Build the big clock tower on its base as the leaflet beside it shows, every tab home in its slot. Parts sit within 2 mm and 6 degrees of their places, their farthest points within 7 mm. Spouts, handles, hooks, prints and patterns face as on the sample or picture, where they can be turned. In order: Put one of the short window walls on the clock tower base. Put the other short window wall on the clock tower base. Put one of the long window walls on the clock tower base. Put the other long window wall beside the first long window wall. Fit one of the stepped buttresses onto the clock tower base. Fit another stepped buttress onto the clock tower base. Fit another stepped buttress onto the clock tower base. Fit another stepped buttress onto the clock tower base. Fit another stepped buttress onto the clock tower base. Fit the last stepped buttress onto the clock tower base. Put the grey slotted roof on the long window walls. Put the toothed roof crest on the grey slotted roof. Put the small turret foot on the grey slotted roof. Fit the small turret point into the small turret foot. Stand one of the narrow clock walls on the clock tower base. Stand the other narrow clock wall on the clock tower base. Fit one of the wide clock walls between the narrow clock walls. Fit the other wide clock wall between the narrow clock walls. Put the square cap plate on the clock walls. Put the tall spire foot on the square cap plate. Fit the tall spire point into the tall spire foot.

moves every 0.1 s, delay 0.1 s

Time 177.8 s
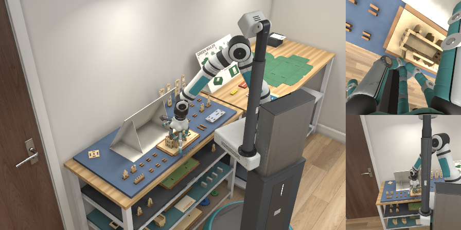C536 R500844667491599508591505541006t500491646i613463629m507509647r493509647l387463629e572704655

Rt500504500m495494501r504496500
Rt500504500r505495502
R501501500t500504498i501500499m495495498r505495499l501500501
R501504501t500516490i499500501m488486489r511487488l504502504
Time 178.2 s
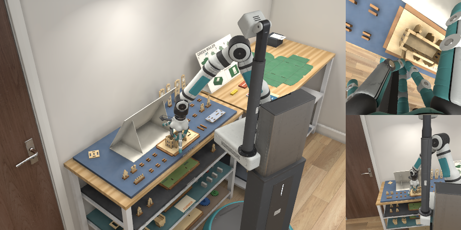C536 R500844667491599508591505541000t500494647i611464631m506506650r493506650l387463629e572704655

R500505501t500521486i495502505m485482486r514483484l506502505
R499503501t500513492i492503507m489488492r510490491l506502505
R499502502t500507496m493493495r507494495l506502505
R498502504t500505497i497501502m493494496r506495496l506502505
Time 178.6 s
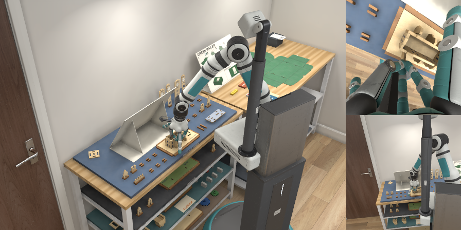C536 R500846667491599508591505541000t500496646i606466636m506505650r494505648l393465634e570705655

R497502505i502499499l506502504
R497502505i504498496l501500501
R498503503i506498495l498499498
R499505502i502499498l496499497
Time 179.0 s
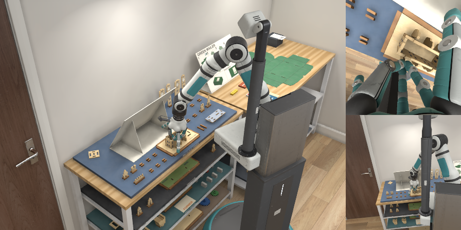C536 R498846669491599508591505541000t500495646i605466636m506505650r493505649l397466637e568705656

R501506501
R502508500l497499498
R502507500
hold
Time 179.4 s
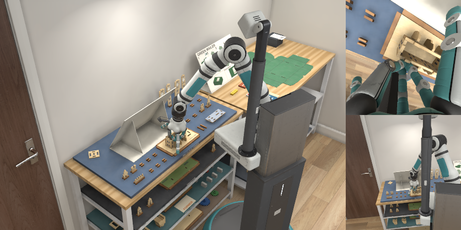C536 R497848669491599508591505541000t500496646i606465635m506506650r493506649l393465635e567706656

Ri501500499
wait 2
R504497499
R504488499
R503482499
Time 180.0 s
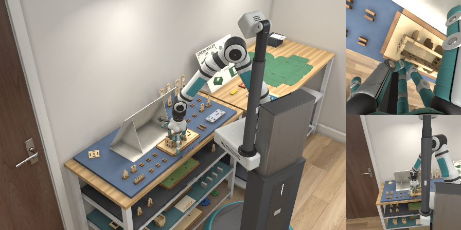C536 R498847669491599508591505541000t500495646i607465634m506505650r493506649l393465634e567706656

R503481499t500507497m493493495r507494495
R502488499t500508496i499500501m492492494r508493494l501500500
Rm492491494r508492494l501500501
Rt500509495i498501502m491490494r509491494l502501501
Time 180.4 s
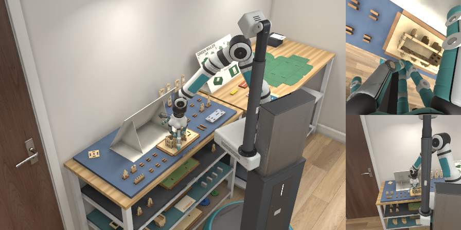C536 R498841668491599508591505541000t500496647i607465634m506505650r493506649l394465635e573704655

Rt500510494i498501502m490490493r509491493
Rt500508495i494502504m492492494r508493494l504502503
Rt500503498i494502504m495495497r506496497l506502504
Rt500502498i496501502m495496497r505497497l505501503
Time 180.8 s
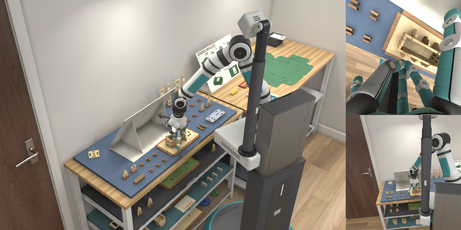C536 R498841668491599508591505541000t500496646i603467638m506505650r493506649l396467637e572704655

Ri499500501l502501502
Rl499500500
Ri501500500
R502498501
R504492503500496500500t500493501i503499497m501505500r499505500l497499498
R507486507500491499500t500474502i508497494m513522502r487522502l492497494
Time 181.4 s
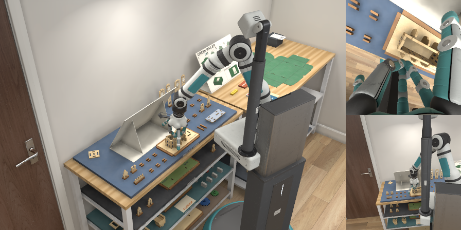C536 R498841669491599508591505541000t500495646i601467639m506505650r493506649l399467639e573703655

R513485515500486498500t500468501i510496491m518529497r483527499l491497492
R518487523501483498500t500472499i509497493m517524498r483525498
R522491526501482498500t500483498m511516496l496499496
R523496527501482498500t500492499
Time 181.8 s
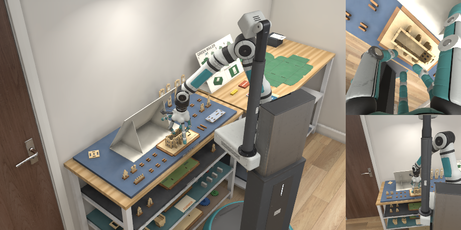C536 R503835675492599507581503558055t500464648i610464632m520528649r479528648l392465634e580701657

R523499528501481498500m502503499r498502500l496499497
R523500527501481498500r500500499
R523500527501481498500l496499496
R523501528501481498500l497499497
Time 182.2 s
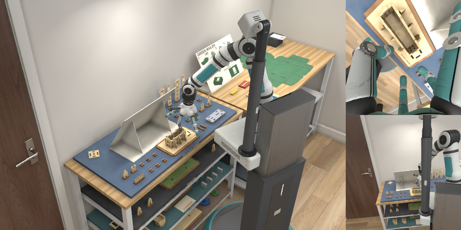C536 R513834687492600506561500579071t500456647i613463629m525535647r474535647l390465632e585700659

R523503528501482498500
R523504527501482498500
R523503527501481498500
R523503527501481498500
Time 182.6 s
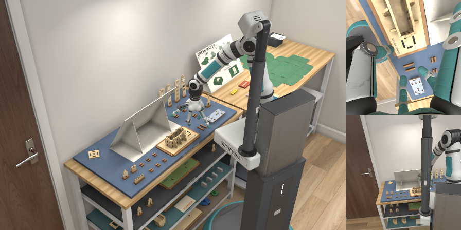C536 R523836700494600505536498593071t500456647i613463629m525535647r475535646l387464629e588699662

R523504527501482498500
R522505527501482498500
R522505527500481498500
R522505527500481498500
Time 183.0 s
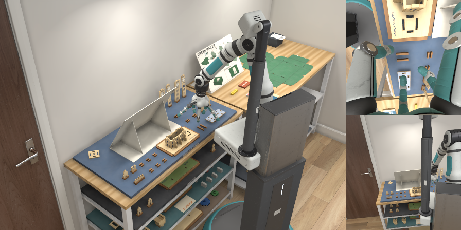C536 R532838712495600504508497600071t500456647i613463629m525535647r475535646l387464629e589700666

R523505527501481498500
R523506526501481498500
R523506526501482499500
R523507527500482499500
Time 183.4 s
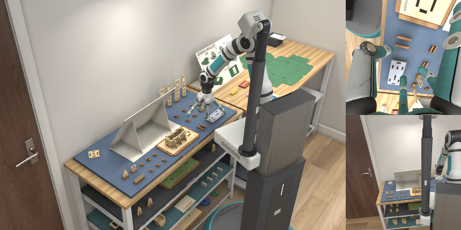C536 R542840724497600502479497598071t500456647i613463629m525535647r475535646l387464629e588701672

R522508527500481498500
R522509526500481498500
R522511525500481499500
R521513525500482499500
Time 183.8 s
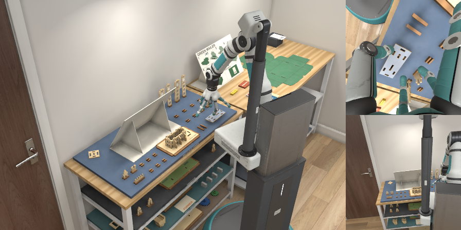C536 R551844736498600501452498588071t500456647i613463629m525535647r475535646l387464629e588704680

R519516523500482499500
R517518520500482499500
R512518513501486499500
R507516506501491499500
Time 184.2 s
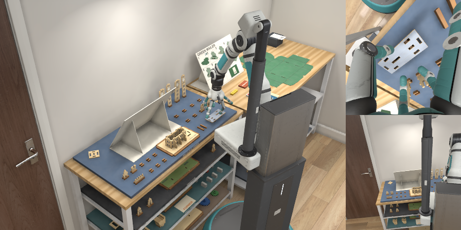C536 R559852747499600500429500571071t500456647i613463629m525535647r475535646l387464629e587708691

R503510501500495499500
hold
hold
hold
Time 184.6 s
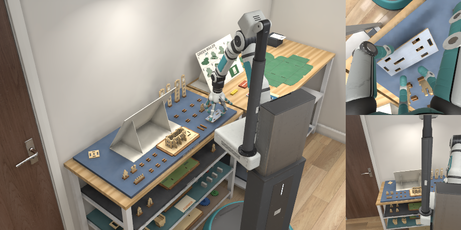C536 R561856748500600500423500564071t500456647i613463629m525535647r475535646l387464629e586711695

hold
hold
R501510500
R501519501t500502500m499497499r501499500
R501514502t500505500m497495499r502497500
